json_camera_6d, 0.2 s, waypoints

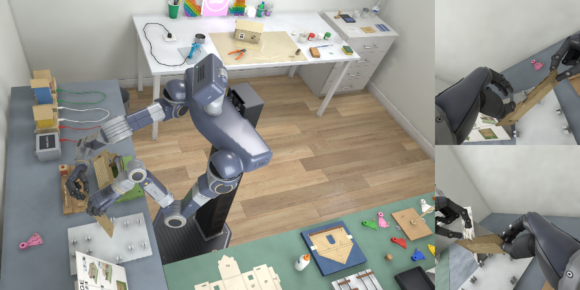R -546 208 1349, 51 85 -13, -69 31 -66, 0, tips 15 40 124, 24 54 126, 7 54 125, -11 42 56, -22 42 51. L -453 247 1258, -31 69 65, 79 -20 59, 18, tips 15 -30 124, 23 -63 125, 6 -63 125, -9 -40 66, -21 -39 60. Base. Camera 2147, 17 -65 -74
{"right": {"position": [-0.546, 0.208, 1.349], "rotation": [0.517, -0.428, -0.741, -0.686, 0.311, -0.658], "gripper": 0.000, "thumb": [0.015, 0.040, 0.124], "index": [0.024, 0.054, 0.126], "middle": [0.007, 0.054, 0.125], "ring": [-0.011, 0.042, 0.056], "little": [-0.022, 0.042, 0.051]}, "left": {"position": [-0.453, 0.247, 1.258], "rotation": [-0.534, -0.695, 0.482, 0.786, -0.197, 0.586], "gripper": 0.018, "thumb": [0.015, -0.030, 0.124], "index": [0.023, -0.063, 0.125], "middle": [0.006, -0.063, 0.125], "ring": [-0.009, -0.040, 0.066], "little": [-0.021, -0.039, 0.060]}, "base": [0.000, 0.000, 0.000]}

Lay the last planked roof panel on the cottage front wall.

{"right": {"position": [-0.540, 0.181, 1.361], "rotation": [0.441, -0.440, -0.783, -0.710, 0.362, -0.604], "gripper": 0.001, "thumb": [0.016, 0.050, 0.121], "index": [0.023, 0.049, 0.124], "middle": [0.006, 0.051, 0.124], "ring": [-0.011, 0.043, 0.056], "little": [-0.022, 0.042, 0.051]}, "left": {"position": [-0.449, 0.247, 1.238], "rotation": [-0.530, -0.695, 0.486, 0.792, -0.200, 0.577], "gripper": 0.019, "thumb": [0.015, -0.030, 0.124], "index": [0.023, -0.063, 0.125], "middle": [0.006, -0.063, 0.125], "ring": [-0.009, -0.040, 0.066], "little": [-0.021, -0.039, 0.060]}, "base": [0.000, 0.001, 0.001]}
